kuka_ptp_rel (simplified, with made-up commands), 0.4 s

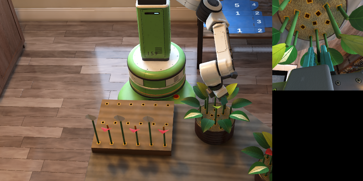R joints -71 68 88 65 -51 -91 64, 763 383 957, -17 31 -94, -87 -49 0, 16. Torso joints 582. Base. Camera 2089 247 2351, -70 -13 -71, -11 99 -8

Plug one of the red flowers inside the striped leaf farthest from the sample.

PTP_REL {A1 -0.03, A2 0.75, A3 0.74, A4 0.60, A5 -1.00, A6 -0.09, A7 -0.68}
GRIP(15.5)
